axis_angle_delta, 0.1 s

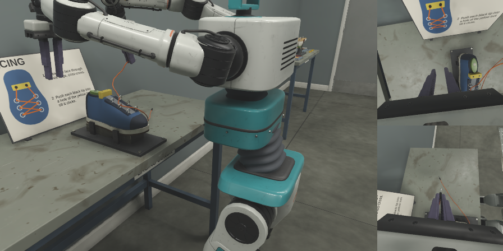R 561 -83 1119, 9 -44 -89, -99 6 -13, 6. L 612 230 1107, 9 0 -100, -2 -100 0, 28. Base. Camera -227 812 1301, 46 -81 -37, -86 -50 1

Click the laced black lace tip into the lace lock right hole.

right position: -0.6 1.5 -1.0; rotation: 0.78 -0.05 -0.62 16.1; gripper: 0.0
left position: 0.0 0.0 0.0
base: 0.0 0.0 0.0
